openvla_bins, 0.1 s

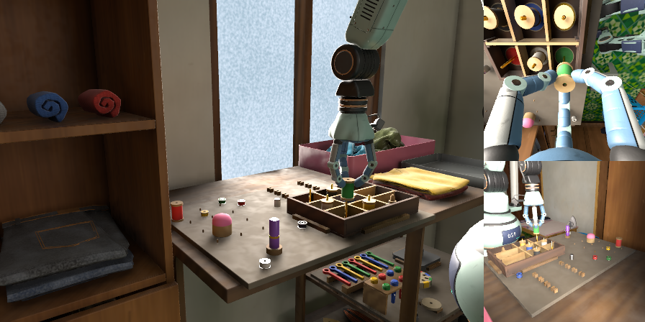R 235 41 859, 1 97 23, 5 23 -97, 23, tips 0 -20 146, 17 10 146, -17 10 146. Base. Camera 366, -2 -97 -23

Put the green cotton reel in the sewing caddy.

128 129 129 128 128 128 15 128 128 128 128 128 128 128 128 128 128 128 128
